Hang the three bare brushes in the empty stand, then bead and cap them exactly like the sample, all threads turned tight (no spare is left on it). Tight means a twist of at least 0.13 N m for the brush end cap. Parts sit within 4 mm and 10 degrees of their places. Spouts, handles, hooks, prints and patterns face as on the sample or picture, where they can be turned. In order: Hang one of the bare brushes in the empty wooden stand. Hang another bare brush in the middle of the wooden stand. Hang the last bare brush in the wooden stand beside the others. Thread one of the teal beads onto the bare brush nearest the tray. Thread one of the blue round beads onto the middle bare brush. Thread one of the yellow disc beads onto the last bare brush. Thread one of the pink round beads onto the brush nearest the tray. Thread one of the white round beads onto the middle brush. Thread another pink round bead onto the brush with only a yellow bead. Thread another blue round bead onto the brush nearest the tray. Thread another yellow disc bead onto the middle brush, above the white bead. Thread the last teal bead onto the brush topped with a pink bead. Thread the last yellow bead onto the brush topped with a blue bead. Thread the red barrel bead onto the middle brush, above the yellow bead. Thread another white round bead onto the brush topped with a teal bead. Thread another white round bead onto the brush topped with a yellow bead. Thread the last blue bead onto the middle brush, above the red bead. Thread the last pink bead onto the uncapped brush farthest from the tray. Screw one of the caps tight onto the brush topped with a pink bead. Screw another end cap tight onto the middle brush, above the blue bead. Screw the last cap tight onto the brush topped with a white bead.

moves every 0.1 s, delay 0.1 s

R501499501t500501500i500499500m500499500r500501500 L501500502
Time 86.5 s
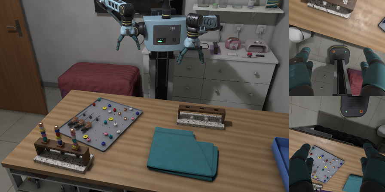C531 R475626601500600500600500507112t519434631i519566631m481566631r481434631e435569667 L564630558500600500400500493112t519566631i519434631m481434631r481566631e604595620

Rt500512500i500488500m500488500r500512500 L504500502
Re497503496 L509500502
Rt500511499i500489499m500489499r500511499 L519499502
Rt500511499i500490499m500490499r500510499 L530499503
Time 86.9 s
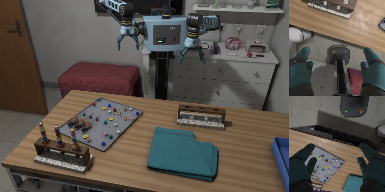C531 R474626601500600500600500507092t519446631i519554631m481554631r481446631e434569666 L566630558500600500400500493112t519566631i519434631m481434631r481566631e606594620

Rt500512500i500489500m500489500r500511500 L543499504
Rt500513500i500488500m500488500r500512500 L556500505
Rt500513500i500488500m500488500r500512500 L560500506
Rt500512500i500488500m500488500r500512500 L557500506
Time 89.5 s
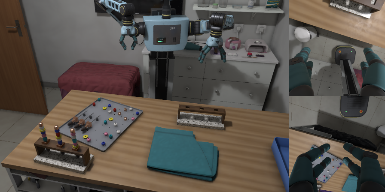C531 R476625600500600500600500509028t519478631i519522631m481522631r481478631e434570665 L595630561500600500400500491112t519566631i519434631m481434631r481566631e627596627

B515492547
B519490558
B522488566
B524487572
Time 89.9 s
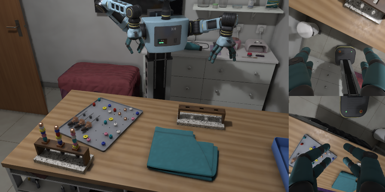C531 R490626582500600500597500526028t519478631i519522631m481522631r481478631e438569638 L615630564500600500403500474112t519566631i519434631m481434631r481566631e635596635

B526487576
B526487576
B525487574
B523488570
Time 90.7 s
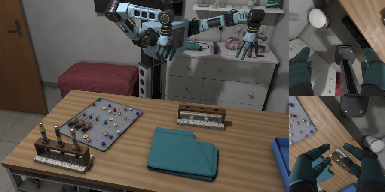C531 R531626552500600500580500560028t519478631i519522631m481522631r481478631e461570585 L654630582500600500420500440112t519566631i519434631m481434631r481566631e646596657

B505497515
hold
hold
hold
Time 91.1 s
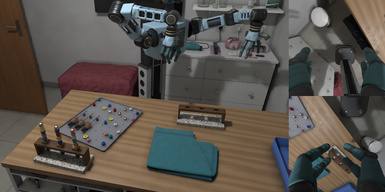C531 R534626551500600500578500562028t519478631i519522631m481522631r481478631e464570582 L656630585500600500422500438112t519566631i519434631m481434631r481566631e646596658

hold
hold
R494501499500502500500e495506496
R485502497499505500500e488511497
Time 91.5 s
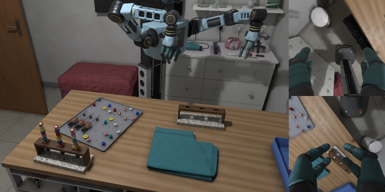C531 R534626551500600500578500562028t519478631i519522631m481522631r481478631e463570582 L656630584500600500422500438112t519566631i519434631m481434631r481566631e646596658

R468505493499510501500
R452508488498515501500
R438510483497520501500
R428513480497523501500
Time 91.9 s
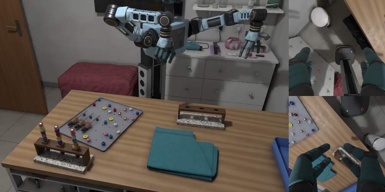C531 R525627548500600499585501553028t519478631i519522631m481522631r481478631e457574582 L656630585500600500422500438112t519566631i519434631m481434631r481566631e646596658

R422514479497525502500
R420515479497526502500e468518537
R418515479496527502500e475512540
R418514479496527502500e481508540
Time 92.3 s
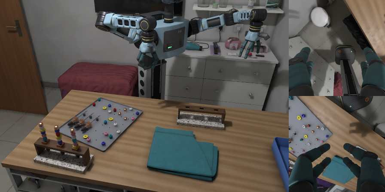C531 R501632541499600496596502529028t519478631i519522631m481522631r481478631e444584590 L656630584500600500422500438112t519566631i519434631m481434631r481566631e646596658

R417514479496527502500e486506536
R417514479496527502500e491503530
R416514478496527502500e494501524
R416514478495527501500e496501518
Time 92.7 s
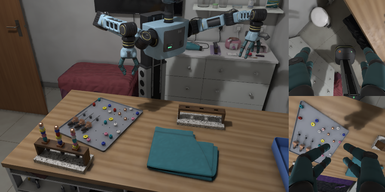C531 R473637532497600493600502497028t519478631i519522631m481522631r481478631e438587604 L656630585500600500422500438112t519566631i519434631m481434631r481566631e646596658

R416514478495527501500e497502511
R417514479495527501500e498503505
R421513481495526501500e498504499
R429511483495523501500
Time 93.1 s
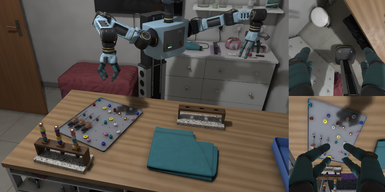C531 R447642525496599490595501469028t519478631i519522631m481522631r481478631e437588606 L656630584500600500422500438112t519566631i519434631m481434631r481566631e646596658

R444508486496518501500
R460505491497513501500
R476503495498508501500
hold
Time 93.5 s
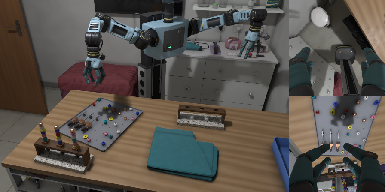C531 R433644521494599488589500454028t519478631i519522631m481522631r481478631e436589604 L656630584500600500422500438112t519566631i519434631m481434631r481566631e646596658

hold
hold
hold
hold
R494503500
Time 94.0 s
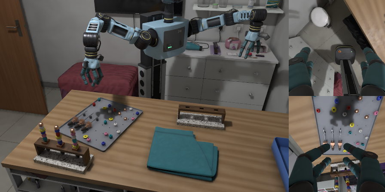C531 R432645520493599487588500453028t519478631i519522631m481522631r481478631e436589604 L656630584500600500422500438112t519566631i519434631m481434631r481566631e646596658

R486508499
R471518495
R457528492
R449538490
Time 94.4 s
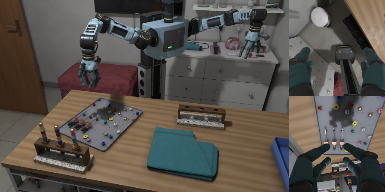C531 R426648519493599487588500453028t519478631i519522631m481522631r481478631e436590603 L656630585500600500422500438112t519566631i519434631m481434631r481566631e646596658

R449545490
R458548493
R470547496
R482540498e498518489
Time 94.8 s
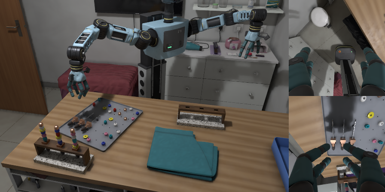C531 R411664516494599487588499453028t519478631i519522631m481522631r481478631e435598596 L656630584500600500422500438112t519566631i519434631m481434631r481566631e646596658

R491532500
R496520501
hold
hold
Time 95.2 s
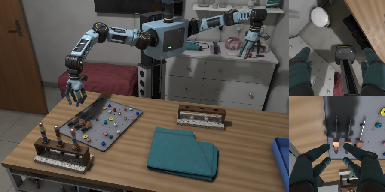C531 R408672515493599487588500453028t519478631i519522631m481522631r481478631e434601594 L656630584500600500422500438112t519566631i519434631m481434631r481566631e646596658

hold
hold
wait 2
R500505501
R500512501
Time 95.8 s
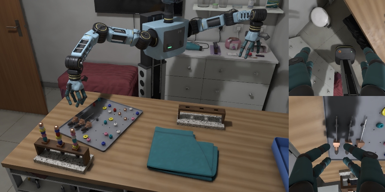C531 R408672515493599487588500453028t519478631i519522631m481522631r481478631e434601594 L656630584500600500422500438112t519566631i519434631m481434631r481566631e646596658

R500523501500501500500
R499532501
R499537501
R499538501500501500500
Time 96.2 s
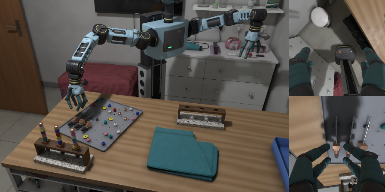C531 R408681515493599487588500452028t519478631i519522631m481522631r481478631e434604592 L656630584500600500422500438112t519566631i519434631m481434631r481566631e646596658

R499534501
R500528501
R500522502
R500517502
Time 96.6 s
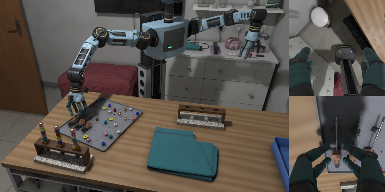C531 R407691515493599488587500451028t519478631i519522631m481522631r481478631e435607589 L656630584500600500422500438112t519566631i519434631m481434631r481566631e646596658

R500511502
hold
hold
hold
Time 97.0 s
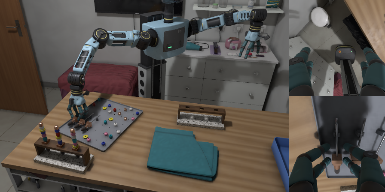C531 R408694515493599487587500451028t519478631i519522631m481522631r481478631e435608588 L656630584500600500422500438112t519566631i519434631m481434631r481566631e646596658

hold
Rt500505500i500494500m500495500r500506500
hold
Rt500505500m500495500
Rt500505500i500494500m500499500r500500499
Rt500505500i500494500m500500499r500500499
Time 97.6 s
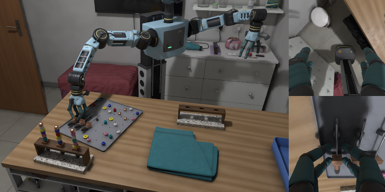C531 R408694515493599487587500451018t519483631i519517631m481520632r481481632e435608588 L656630584500600500422500438112t519566631i519434631m481434631r481566631e646596658

Rt500505500i500494500
Rt500505500i500494500
Rt500505500i500494500
Rt500505500i500494500
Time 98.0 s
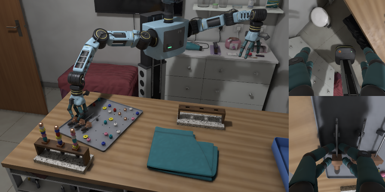C531 R407694515493599487587500451004t519490631i519510631m481520631r481480631e435608588 L656630584500600500422500438112t519566631i519434631m481434631r481566631e646596658

Rt500503500i500497500
Rt500504498i500493496m500493498r500507498
Rt500508495i500486492m500486495r500514495
Rt500511494i500481489m500482493r500519493
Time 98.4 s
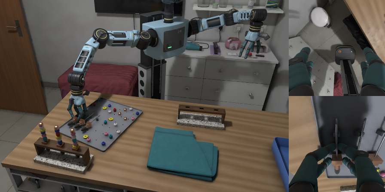C531 R408694515493599487587500451000t519492631i519508632m481520631r481481631e435608588 L656630584500600500422500438112t519566631i519434631m481434631r481566631e646596658

R500497501i500483491
R500491501r500517493
R502484501499499500500e498496507
R508475501498497501500e496493512
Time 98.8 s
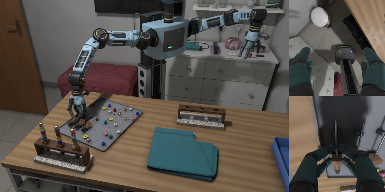C531 R407693515493599487587500451000t519492630i519507631m481518630r481482630e435607589 L656630584500600500422500438112t519566631i519434631m481434631r481566631e646596658

R517470500497492502500e496488517
R535473499495482505500
R553478497492472507500
R570482495490463510500
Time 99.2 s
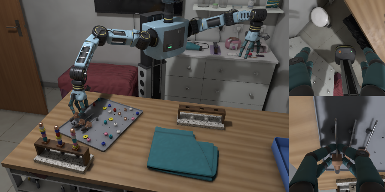C531 R414685514491598483592501461000t519492630i519507631m481518630r481482630e434603595 L656630585500600500422500438112t519566631i519434631m481434631r481566631e646596658

R581484494489457513500
R588484494489453516500e503482511
R591485494489451518500e503488504
R591485495489451519500
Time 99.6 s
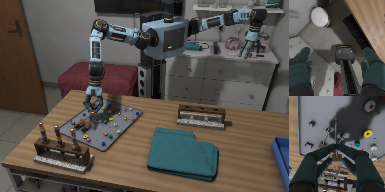C531 R438680512488594468599514504000t519492630i519507631m481518630r481482630e434596599 L656630585500600500422500438112t519566631i519434631m481434631r481566631e646596658

R591485495489452521500
R591485495489453524500
R591485496489455526500
R591485497489458528500
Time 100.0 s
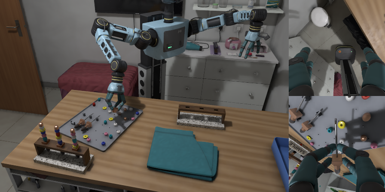C531 R466676509487586451578539549000t519492630i519507631m481518630r481482630e436596593 L656630585500600500422500438112t519566631i519434631m481434631r481566631e646596658

R591485499488462529500
R590485500488466529500
R590484501488471528500
R589484502488476528500
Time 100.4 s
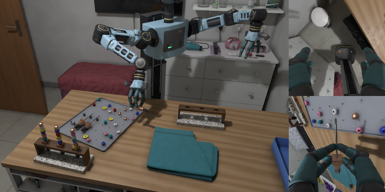C531 R494672508485575436536565567000t519492630i519507631m481518630r481482630e441607577 L656630584500600500422500438112t519566631i519434631m481434631r481566631e646596658

R588485503489480527500
R586486505491485527500e575593445
R585486507493488527500e589572452
R579487509495491526500e591541459
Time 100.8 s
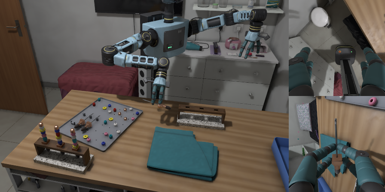C531 R521667508480562425500577564000t519492630i519507631m481518630r481482630e460635559 L656630584500600500422500438112t519566631i519434631m481434631r481566631e646596658

R573488510497491524500e585500463
R567488510499492523500e581464467
R568487509500491528500e590439474
R572484508500490534500e601432486 Le500497499
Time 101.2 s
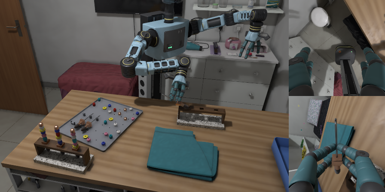C531 R542665511472555421477576561000t519492630i519507631m481518630r481482630e481636550 L656630584500600500422500438112t519566631i519434631m481434631r481566631e646596658

R577482508499486541500e609437503
R581482509499482547500e610444521
R583482510498476551500e604453536
R582482510497472554500e591468544
